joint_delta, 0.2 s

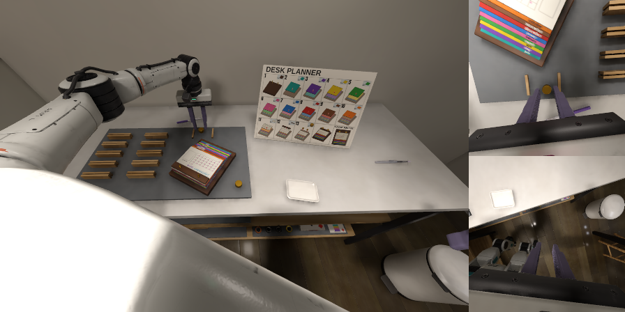R joints 119 74 -104 124 -76 97 -130, 350 -320 1031, 0 0 -100, 0 -100 0, 30. L joints 78 39 -85 46 84 -82 37, 593 404 848, -1 0 -100, -50 87 1, 35. Torso joints 379. Base. Head 24 52. Camera 139 31 1341, 57 25 -78, 41 -91 0

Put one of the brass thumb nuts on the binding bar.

L484492502486497516494500 B500500500
